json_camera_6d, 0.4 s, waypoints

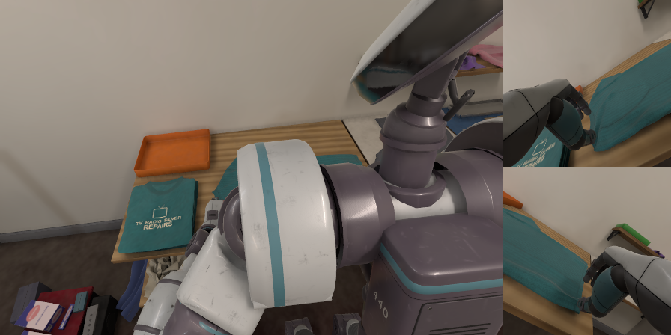R 499 136 953, 2 34 94, -11 -93 34, 36, tips 21 30 153, 30 86 154, 6 86 154. L -106 185 934, 3 36 93, 10 93 -36, 36, tips 21 -30 153, 30 -86 155, 6 -86 154. Base. Camera 1660, -6 -71 -71
{"right": {"position": [0.499, 0.136, 0.953], "rotation": [-0.993, 0.114, -0.022, -0.115, -0.933, 0.341], "gripper": 0.036, "thumb": [0.021, 0.030, 0.153], "index": [0.030, 0.086, 0.154], "middle": [0.006, 0.086, 0.154]}, "left": {"position": [-0.106, 0.185, 0.934], "rotation": [0.995, -0.102, 0.007, 0.098, 0.929, -0.358], "gripper": 0.036, "thumb": [0.021, -0.030, 0.153], "index": [0.030, -0.086, 0.155], "middle": [0.006, -0.086, 0.154]}, "base": [0.000, 0.000, 0.000]}

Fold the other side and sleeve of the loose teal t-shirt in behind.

{"right": {"position": [0.489, 0.037, 1.048], "rotation": [-0.993, 0.112, -0.024, -0.111, -0.891, 0.441], "gripper": 0.036, "thumb": [0.021, 0.030, 0.153], "index": [0.030, 0.086, 0.154], "middle": [0.006, 0.086, 0.154]}, "left": {"position": [-0.087, 0.071, 1.030], "rotation": [0.995, -0.101, 0.015, 0.096, 0.882, -0.461], "gripper": 0.036, "thumb": [0.021, -0.030, 0.153], "index": [0.030, -0.086, 0.154], "middle": [0.006, -0.086, 0.154]}, "base": [0.000, 0.000, 0.000]}
